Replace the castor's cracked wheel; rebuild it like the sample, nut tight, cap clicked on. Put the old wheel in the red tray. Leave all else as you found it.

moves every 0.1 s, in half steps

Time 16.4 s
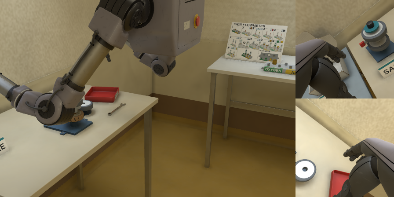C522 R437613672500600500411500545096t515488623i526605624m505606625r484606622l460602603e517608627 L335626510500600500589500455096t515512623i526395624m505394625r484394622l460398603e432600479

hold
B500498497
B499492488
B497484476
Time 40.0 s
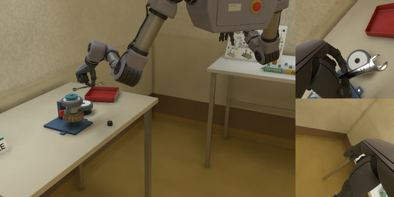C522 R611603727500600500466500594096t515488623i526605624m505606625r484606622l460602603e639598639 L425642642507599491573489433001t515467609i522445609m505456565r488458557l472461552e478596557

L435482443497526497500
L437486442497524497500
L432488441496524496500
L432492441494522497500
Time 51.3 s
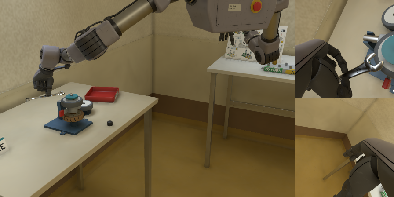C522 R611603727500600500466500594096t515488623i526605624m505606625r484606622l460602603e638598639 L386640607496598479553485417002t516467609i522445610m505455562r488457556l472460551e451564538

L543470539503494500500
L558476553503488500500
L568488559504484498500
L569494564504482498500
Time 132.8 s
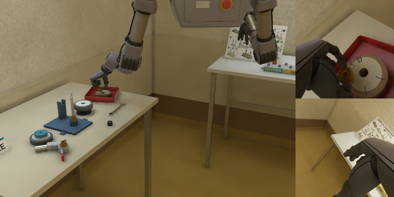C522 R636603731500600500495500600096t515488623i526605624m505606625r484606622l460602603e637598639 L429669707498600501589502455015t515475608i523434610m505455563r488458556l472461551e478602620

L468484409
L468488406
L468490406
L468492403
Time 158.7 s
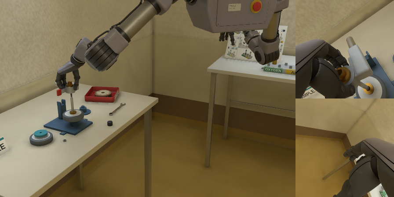C522 R612603727500600500466500594096t515488623i526605624m505606625r484606622l460602603e638599639 L410633618500600500594500465035t515478624i523428626m505428625r487430621l468434609e461574532

Ll499500500
Ll498500500
Ll498499500
L500500500503502500500l498499500
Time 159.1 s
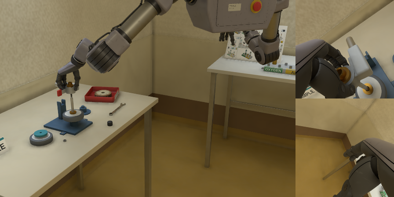C522 R612603727500600500466500594096t515488623i526605624m505606625r484606622l460602603e639598639 L410634618500600500594500465035t515478624i523428626m505427625r487430621l468434609e462574532

L497500500504506501500l498500500
L499504499l498500500
L500508500503502503500l498500500
L499514501l498500500
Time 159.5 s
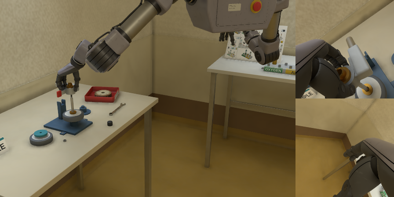C522 R612603727500600500466500594096t515488623i526605624m505606625r484606622l460602603e639598639 L410635618499600502593502463035t515478624i523428626m505427625r487430621l468433609e462574531

L499518501l498500500
L499520501l498500500
L500522500l498500500
L500520500l498500500
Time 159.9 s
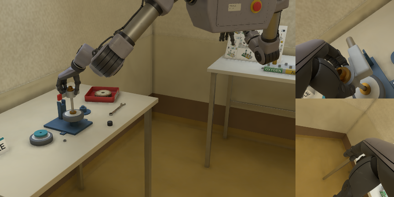C522 R612603727500600500466500594096t515488623i526605624m505606625r484606622l460602603e639598639 L410639618498600502593502463035t515478624i523428626m505427625r487430621l468433609e466579532

L500520500l498500500
L500522500t504463486l500501500
L497526500
L497532500
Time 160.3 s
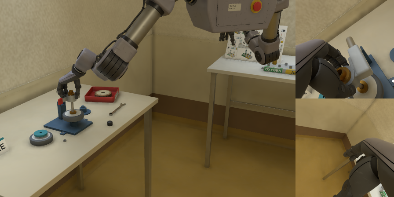C522 R612603727500600500466500594096t515488623i526605624m505606625r484606622l460602603e639598639 L410644618499600502593502462035t515479624i523428626m505428625r487431621l468434609e469583534

L497544500
L497544500
L497538500
L497528500
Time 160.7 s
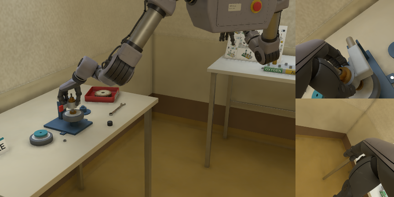C522 R612603727500600500466500594096t515488623i526605624m505606625r484606622l460602603e639598639 L410653618499600502593502463035t515479624i523428626m505428625r487431621l468434609e474588538

L497522500
L497518500
L497516500
L497510500
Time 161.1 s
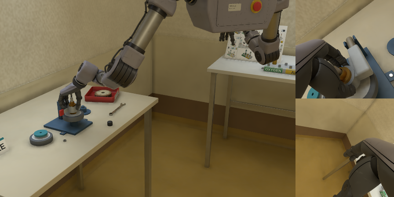C522 R612603727500600500466500594096t515488623i526605624m505606625r484606622l460602603e639598639 L410658618499600502593502463035t515479624i523428626m505428625r487431621l468434609e477591540

hold
hold
L499498501
hold
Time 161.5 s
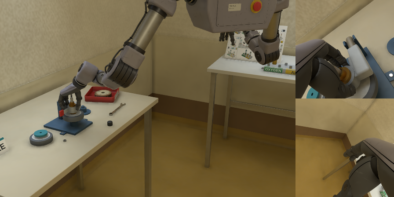C522 R612603727500600500466500594096t515488623i526605624m505606625r484606622l460602603e639598639 L410658618499600502593502462035t515479624i523428626m505428625r487431621l468434609e477591540

hold
hold
L499498501
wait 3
L499500501500500500500t503466489i499520494m500511497r500504500
Lt501483496i499509498m500505499r500502500
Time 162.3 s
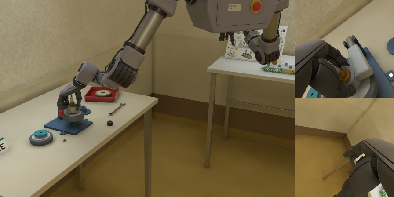C522 R612603727500600500466500594096t515488623i526605624m505606625r484606622l460602603e639598639 L410658618499600502593502462035t515479624i523428626m505428625r487431622l468434609e477591540

L497502500t500501500i500499500m500500499r500500499
L497504500m500499500r500499499l500499500
Li500499500
Lt500499500i500499500m500498500r500498500l500498500
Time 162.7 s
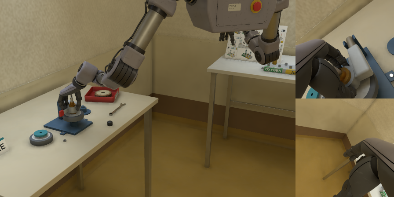C522 R612603727500600500466500594096t515488623i526605624m505606625r484606622l460602603e639598639 L410658618499600502593502462040t515482624i523427626m505427625r487430621l468433609e477591541

Lt501500500i500498500m500498500r500497500l499497500
Lt500504500i501495500m500494500r499494501l499493500
Lt500507499i501492500m500492500r499491501l497488500
Lt500510500i501490500m500490500r499489500l497487501
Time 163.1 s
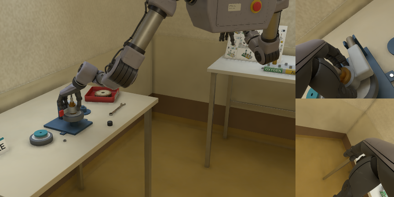C522 R612603727500600500466500594096t515488623i526605624m505606625r484606622l460602603e639598639 L410658618499600502593502463052t515487624i523421626m505420625r486422622l466423609e477591541

Lt500509500i501490500m500489500r499489500l497487501
Lt500509500i501490500m500489500r499489500
Lt500509500i501489500m500489500r499489500l499494499
Lt500510500i501489500m500489500r499489500l498491497
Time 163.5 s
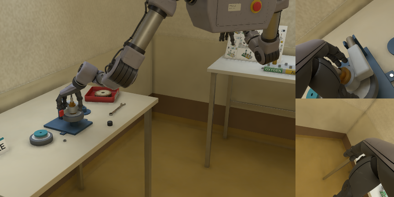C522 R612603727500600500466500594096t515488623i526605624m505606625r484606622l460602603e639598639 L410658618499600502593502463077t515499624i525407626m505406625r485408622l463412609e477591541

Lt500511500i501490500m500489500r499489500
Lt500510499i501493500m500489500r499491500l498492497
Lt500510498i501490497m500489498r499490499l498491495
Lt500510496i501489495m500489496r499489497l498489494
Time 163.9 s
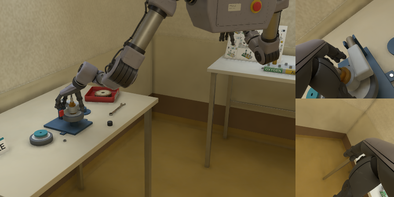C522 R612603727500600500466500594096t515488623i526605624m505606625r484606622l460602603e639598639 L410658618499600502593502463096t515512623i526396625m505392625r484395621l461401605e477591541

Lt500512494i501487493m500489493r499488495l497488492
Lt500510495i501488494m500492495r499490495l498490493
Lt500506496i501490494
Lt500502499m500499500
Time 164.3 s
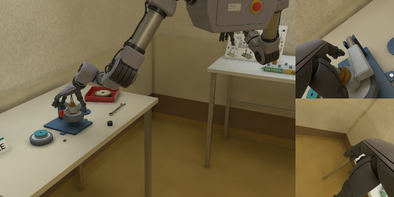C522 R612603727500600500466500594096t515488623i526605624m505606625r484606622l460602603e639598639 L410658618499600502593502463096t515522618i527387621m505383619r483384616l458389597e477591541

Li501495496
Li500496497
Li500496497
L500496500
L500494500
L500486500
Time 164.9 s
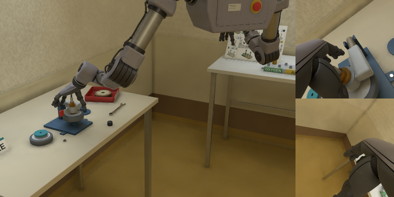C522 R612603727500600500466500594096t515488623i526605624m505606625r484606622l460602603e639598639 L410658618499600502593502463096t515522618i527386621m505383619r483383616l458389596e477591540

L500478500
L500464500
L500454500
L496454496
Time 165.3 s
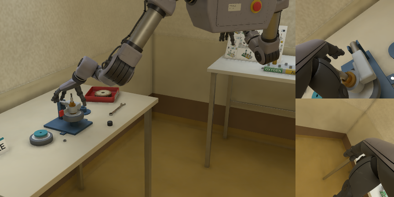C522 R612603727500600500466500594096t515488623i526605624m505606625r484606622l460602603e639598639 L410651618498600502593502463096t515522618i527386621m505383619r483383616l458389596e473587537

L491464489
L480480475
L465496458499498499500
L448516439499496499500
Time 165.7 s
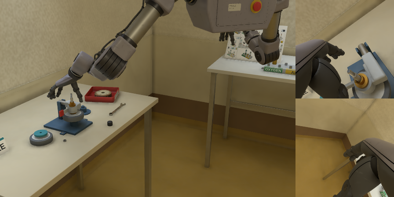C522 R612603727500600500466500594096t515488623i526605624m505606625r484606622l460602603e639598639 L406646613499600502593502463096t515522618i527386621m505383619r483383616l458389596e467579532

L438532426499494499500
L432546418499492499500
L429556415499490499500
L433560419500492500500
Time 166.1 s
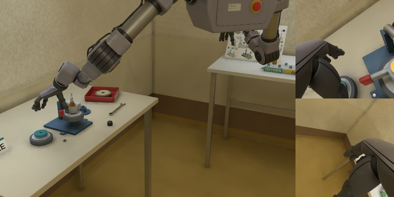C522 R612603727500600500466500594096t515488623i526605624m505606625r484606622l460602603e639598639 L392655597500600501595500468096t515522618i527386621m505383619r483383616l458389596e463575530

L442560430500494500500
L458556449
L471550467499498501500
L486534483
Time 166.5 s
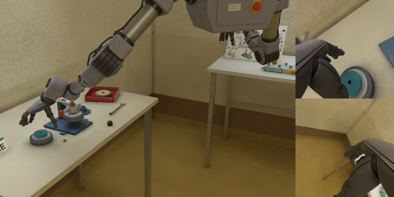C522 R612603727500600500466500594096t515488623i526605624m505606625r484606622l460602603e639598639 L382666585500600501596500471096t515522618i527386621m505383619r483383616l458389596e465580536

hold
L500502500
hold
hold
